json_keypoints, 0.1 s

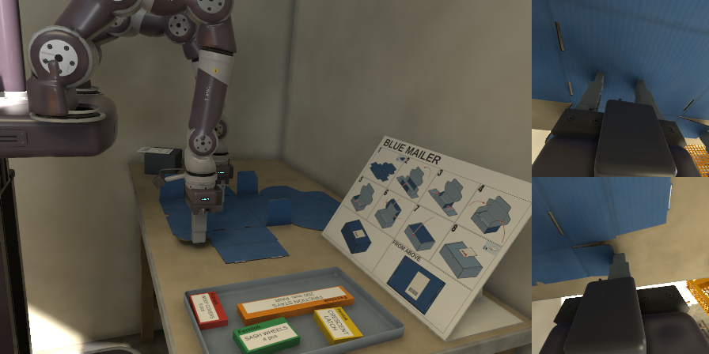R 311 -220 832, -1 -1 -100, 0 -100 1, 0. L 413 21 815, 0 0 -100, 0 -100 0, 58. Base. Camera 119 -1038 1235, 37 88 -29, 93 -37 8
{"right": {"points": [312.2, -219.4, 952.0, 311.5, -210.4, 832.0, 311.5, -230.4, 832.1]}, "left": {"points": [412.9, 20.6, 934.8, 413.1, -18.2, 814.8, 413.2, 59.5, 814.9]}, "base": [0.0, 0.0, 0.000]}

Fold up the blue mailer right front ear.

{"right": {"points": [313.5, -203.9, 978.2, 312.6, -194.0, 858.2, 312.7, -214.0, 858.2]}, "left": {"points": [412.3, 20.5, 926.3, 412.2, -18.6, 806.4, 412.5, 59.3, 806.3]}, "base": [0.0, 0.1, 0.000]}
